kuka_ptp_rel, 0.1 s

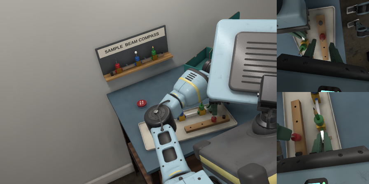R joints 105 46 -79 94 -77 57 -41, 576 -138 30, 12 63 -77, 98 -18 1, 7. L joints 120 -7 -81 70 -94 98 -44, 502 -108 97, -1 -1 -100, -86 50 0, 39. Torso joints 335. Base. Camera -177 389 898, 76 -20 -62, -38 -91 -17

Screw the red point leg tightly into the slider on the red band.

R: GRIP(0.3)
L: PTP_REL {A1 -0.43, A2 0.04, A3 -0.33, A4 -0.02, A5 -0.31, A6 -0.41, A7 -0.10}
